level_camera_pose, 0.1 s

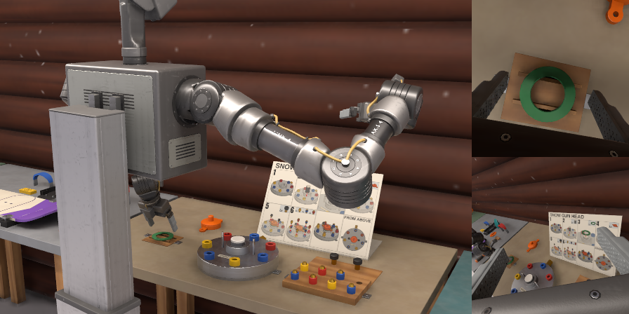R 343 254 1506, -23 23 95, 97 14 20, 110. L -274 735 1977, 23 90 38, 85 0 -52, 100. Base. Camera 788, 0 23 97, 100 1 0
R586563626477523595597514520110 L431684744523590538585500448100 B500500500

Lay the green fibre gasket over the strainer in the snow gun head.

R586563627 L431685744523590538585500448100
